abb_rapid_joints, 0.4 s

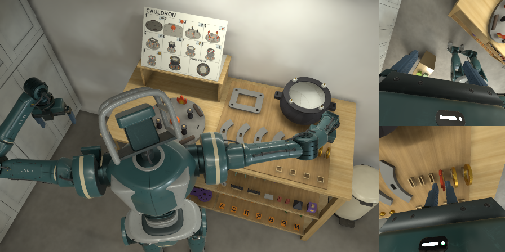R joints 45 92 -82 55 114 -62 -20, 243 -732 91, 0 1 -100, -38 -93 -1, 18. L joints 137 84 -103 122 -66 115 -137, 299 364 403, 0 0 -100, 0 -100 0, 110. Torso joints 466. Base. Camera -483 -111 1469, 55 -3 -84, -10 -99 -4
T_ROB_R: MoveAbsJ [44.9,91.6,-81.6,55.0,114.3,-61.9,-20.5], vmax, fine, tool0;
T_ROB_R: g_MoveTo 18.1;
T_ROB_L: MoveAbsJ [137.0,83.5,-103.4,122.2,-66.5,114.8,-136.6], vmax, fine, tool0;
T_ROB_L: g_MoveTo 110.0;
Set_torso [466.0];
Set_base [0.0,0.0,0.0];

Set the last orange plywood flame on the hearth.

T_ROB_R: MoveAbsJ [43.1,89.0,-82.9,52.4,116.5,-59.5,-21.9], vmax, fine, tool0;
